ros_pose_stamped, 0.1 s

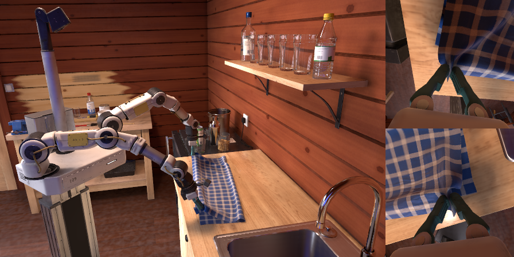R 562 210 970, 33 26 -91, 61 -80 -1, 2. L 218 655 972, 1 1 -100, 60 -80 -1, 2. Camera 1156 -663 1678, -55 77 -32, 82 57 -3
right_pose: {position: {x: 0.5624, y: 0.2097, z: 0.9696}, orientation: {x: -0.925, y: -0.311, z: -0.205, w: 0.072}}
right_gripper: {position: 0.0019}
left_pose: {position: {x: 0.2184, y: 0.6547, z: 0.9723}, orientation: {x: -0.948, y: -0.319, z: -0.005, w: 0.006}}
left_gripper: {position: 0.0019}

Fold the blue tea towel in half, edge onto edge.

right_pose: {position: {x: 0.5601, y: 0.2074, z: 0.9659}, orientation: {x: -0.927, y: -0.313, z: -0.196, w: 0.067}}
right_gripper: {position: 0.0000}
left_pose: {position: {x: 0.2144, y: 0.6522, z: 0.9691}, orientation: {x: -0.948, y: -0.319, z: 0.000, w: 0.003}}
left_gripper: {position: 0.0000}
